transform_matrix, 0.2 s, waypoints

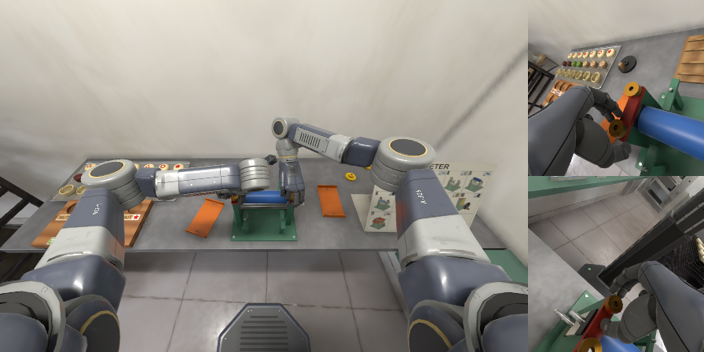R 474 -102 1018, 0 0 -100, -98 -18 0, 40, tips 15 19 125, 24 74 125, 6 74 125, -10 41 66, -22 39 60. L 469 101 1018, 0 0 -100, -64 -77 0, 40, tips 15 -20 124, 23 -74 126, 6 -74 125, -10 -40 66, -21 -39 59. Base. Head 0 48. Camera 114 0 1528, 67 0 -75, 0 -100 0
right matrix: 0.182 -0.983 -0.001 0.474 -0.983 -0.182 -0.002 -0.102 0.001 0.001 -1.000 1.018; gripper: 0.040; thumb: 0.015 0.019 0.125; index: 0.024 0.074 0.125; middle: 0.006 0.074 0.125; ring: -0.010 0.041 0.066; little: -0.022 0.039 0.060
left matrix: 0.770 -0.638 0.001 0.469 -0.638 -0.770 0.003 0.101 -0.001 -0.002 -1.000 1.018; gripper: 0.040; thumb: 0.015 -0.020 0.124; index: 0.023 -0.074 0.126; middle: 0.006 -0.074 0.125; ring: -0.010 -0.040 0.066; little: -0.021 -0.039 0.059
base: 0.000 0.000 0.000
head: 0.002 0.839

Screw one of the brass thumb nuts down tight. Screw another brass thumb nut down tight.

right matrix: 0.180 -0.984 -0.002 0.474 -0.984 -0.180 -0.001 -0.102 0.001 0.002 -1.000 1.018; thumb: 0.015 0.020 0.124; middle: 0.006 0.075 0.125; ring: -0.010 0.041 0.065; little: -0.021 0.039 0.060
left matrix: 0.769 -0.639 0.000 0.469 -0.639 -0.769 0.003 0.101 -0.002 -0.002 -1.000 1.019; thumb: 0.015 -0.020 0.125
